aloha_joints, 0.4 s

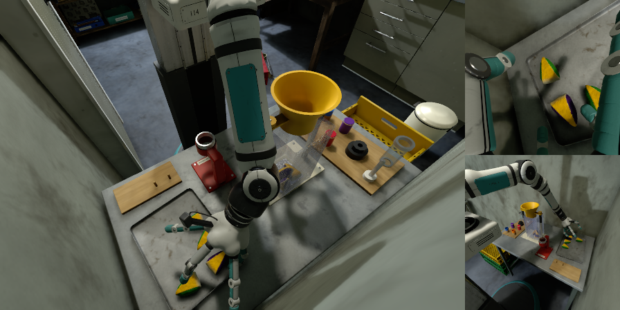R joints 17 75 67 111 -39 120, 693 -346 107, 11 -64 -76, -14 74 -65, 119, tips 0 -68 146, 113 -37 129, 40 55 146, -40 55 146, -113 -37 129. Torso joints 878. Camera 817 -334 673, -50 30 -81, 54 84 -3
[0.297, 1.317, 1.170, 1.937, -0.673, 2.087, 0.75, 0.000, -0.068, 0.146, 0.113, -0.037, 0.129, 0.040, 0.055, 0.146, -0.040, 0.055, 0.146, -0.113, -0.037, 0.129, 0.878]

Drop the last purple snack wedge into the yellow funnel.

[0.296, 1.326, 1.163, 1.926, -0.668, 2.095, 0.76, 0.000, -0.067, 0.146, 0.113, -0.037, 0.129, 0.040, 0.055, 0.146, -0.040, 0.055, 0.146, -0.113, -0.037, 0.129, 0.878]
